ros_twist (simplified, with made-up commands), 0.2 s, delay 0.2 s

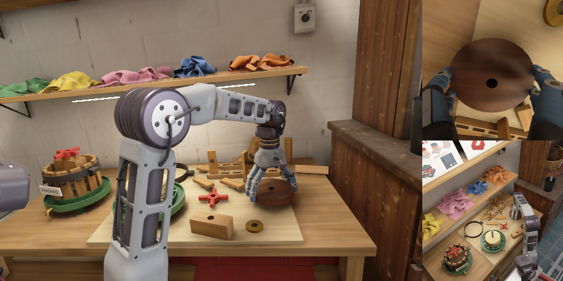R 658 -309 47, 0 0 -100, -36 93 0, 125, tips 19 -72 146, 18 69 147, -18 68 147, -18 -72 146. Base. Camera -54 -240 458, 94 14 -31, 11 -99 -11

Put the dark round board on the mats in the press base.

twist: {linear: {x: -0.027, y: 0.196, z: 0.132}, angular: {x: 0.03, y: 0.01, z: 0.40}}
gripper: {position: 0.110}
thumb: {thumb_x: 0.000, thumb_y: 0.000, thumb_z: 0.000}
index: {index_x: 0.000, index_y: 0.000, index_z: 0.000}
middle: {middle_x: 0.000, middle_y: 0.000, middle_z: 0.000}
ring: {ring_x: 0.000, ring_y: 0.000, ring_z: 0.000}
cmd_vel: {linear: {x: 0.000, y: 0.000}, angular: {z: 0.00}}
